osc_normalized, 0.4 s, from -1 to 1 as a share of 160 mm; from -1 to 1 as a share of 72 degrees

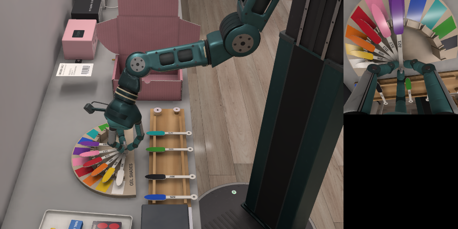R 447 -162 49, 0 0 -100, -96 -29 0, 13, tips 0 -14 153, 14 8 152, -13 7 153. Base. Camera 869 624 897, -46 -62 -64, -82 58 3

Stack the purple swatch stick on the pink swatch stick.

[0.000, 0.000, -0.009, 0.000, 0.000, 0.000, 0.81, 0.000, -0.027, 0.009, 0.035, 0.017, 0.009, -0.027, 0.008, 0.009, 0.000, 0.000, 0.000]
